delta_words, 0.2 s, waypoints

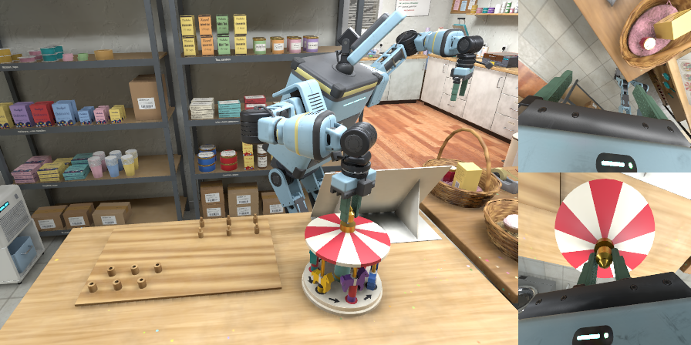R 224 480 731, -1 100 0, 83 1 55, 27. L 860 347 1450, 0 100 0, -69 0 -72, 110. Base. Camera 727, -1 44 90, 100 2 0

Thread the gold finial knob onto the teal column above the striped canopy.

R down 1 tipaway 0 close 27 L right 0 B500500500
